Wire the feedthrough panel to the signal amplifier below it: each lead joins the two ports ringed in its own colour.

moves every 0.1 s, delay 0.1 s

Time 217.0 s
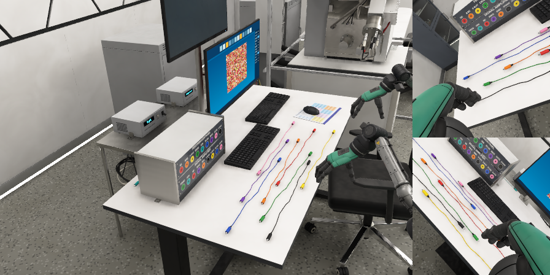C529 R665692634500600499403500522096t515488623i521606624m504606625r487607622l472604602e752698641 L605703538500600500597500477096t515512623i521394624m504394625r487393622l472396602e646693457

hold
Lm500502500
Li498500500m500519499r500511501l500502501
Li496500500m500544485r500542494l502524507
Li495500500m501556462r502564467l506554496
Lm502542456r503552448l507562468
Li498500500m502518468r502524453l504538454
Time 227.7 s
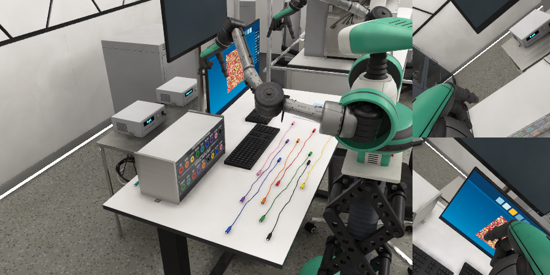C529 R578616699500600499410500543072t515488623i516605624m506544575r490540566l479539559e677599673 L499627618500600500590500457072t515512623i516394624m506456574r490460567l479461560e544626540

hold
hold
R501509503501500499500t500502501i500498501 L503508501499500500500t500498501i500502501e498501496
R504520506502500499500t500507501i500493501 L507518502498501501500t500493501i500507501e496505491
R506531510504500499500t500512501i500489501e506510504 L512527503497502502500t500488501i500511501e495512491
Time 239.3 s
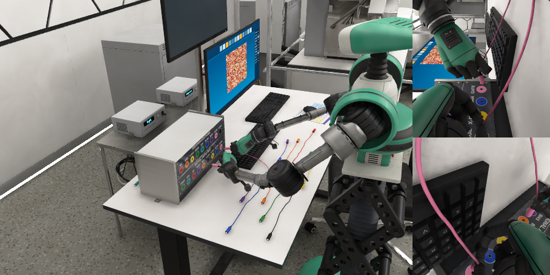C529 R516740659434533567447542427000t519540607i524551608m506545563r490543556l478542551e640690662 L502741623441556558450530419000t517460607i519447609m507456565r490458558l479459552e554683511

R493497502
R495498503
R497499505
R498500506
R499500506
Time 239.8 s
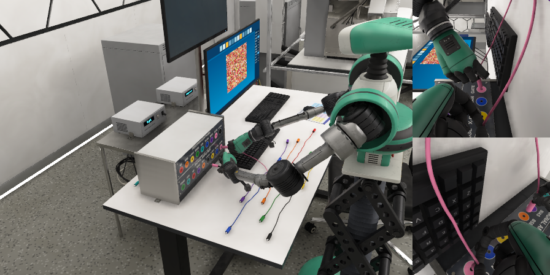C529 R514739661434533567447542427000t519540607i524551608m506545563r490543556l478542551e637689662 L502741623441556558450530419000t517460607i519447609m507456565r490458558l479459552e554683511

R500500506
R499500505
hold
R499499501
hold
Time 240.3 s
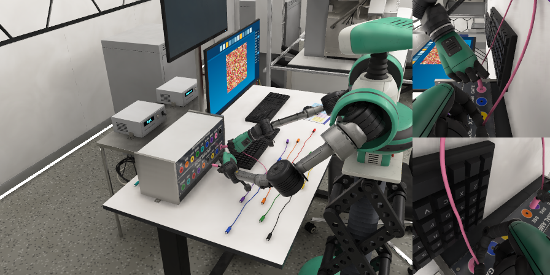C529 R513739663434533567447542427000t519540607i524551608m506545563r490543556l478542551e636688662 L502741623441556558450530419000t517460607i519447609m507456565r490458558l479459552e554683511

hold
Rt500511494i498491494
R499501499t501520486i499484487m500500502r500499501l501500501
R497503498t504528477i503476477
R496504497t506529475i507474475m500500501
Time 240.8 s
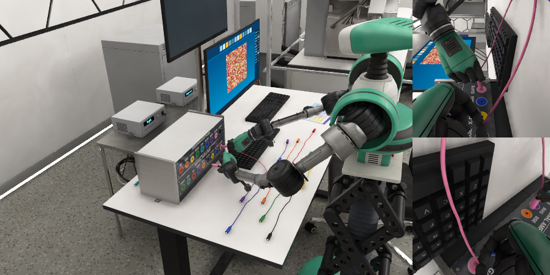C529 R513739663434533567447542427000t517540606i519551608m506545564r490543557l478542552e636688662 L502741623441556558450530419000t517460607i519447609m507456565r490458558l479459552e554683511

R495504497m500500499r500501499l500500499
R495504498
R494504499
R493503501
R493500504
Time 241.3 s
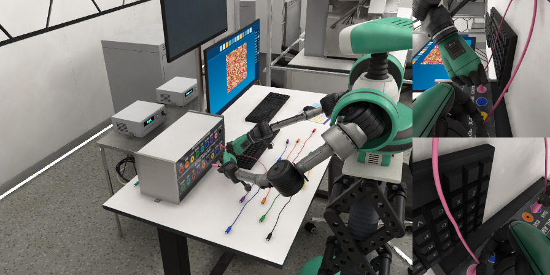C529 R512742661434534567447542426000t517541606i519552608m506545563r490543556l478542551e635689660 L502740623441556558450530419000t517460607i519447609m507456565r490458558l479459552e554683511

R493499506
R492499507
R490499508i507474476
R489499509t506528477
R487499510m500501499 L498502501
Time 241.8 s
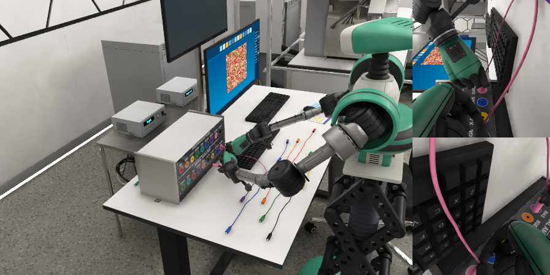C529 R511741661434534567447542426000t518542605i519552607m506545563r490543556l478542551e633689660 L502740623441556558450530419000t517460607i519447609m507456565r490458558l479459552e554683511

R498502501500500500500
Ri506473478
Ri507473477
Ri507473476
L500499500
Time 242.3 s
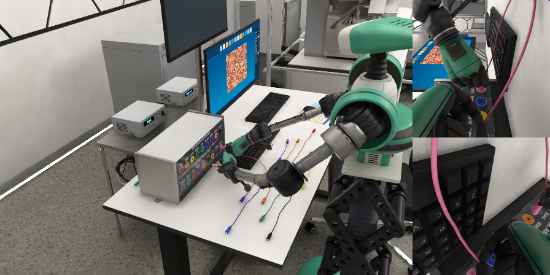C529 R511742661433534566448542426000t518542606i519553607m506545562r490543556l478542551e633689660 L501741624441556558450530419000t517460607i519447609m507456565r490458558l479459552e554683511

hold
hold
R495499506
R493499509
R492498511
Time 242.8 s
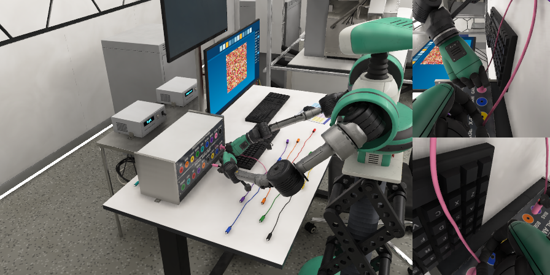C529 R511742661433534566448542426000t518542605i519553607m506545562r490543556l478542551e633689660 L502740623441556558450530419000t517460607i519447609m507456565r490458558l479459552e554683511

R491498513i507473477
R489497514
R488496513
R488497509
R488497507
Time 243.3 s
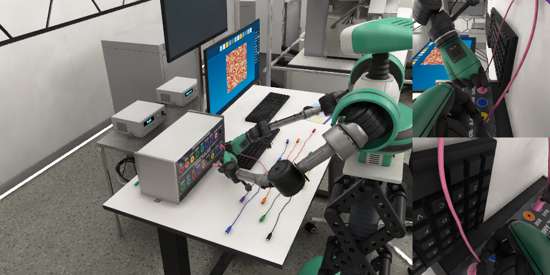C529 R510741662433534566448542426000t518542604i519553606m506545562r490543556l478542551e632688660 L502740623441556558450530419000t517460607i519447609m507456565r490458558l479459552e554683511

R487498505t505527479
R487499505
R487500506
R488501508
R488500508
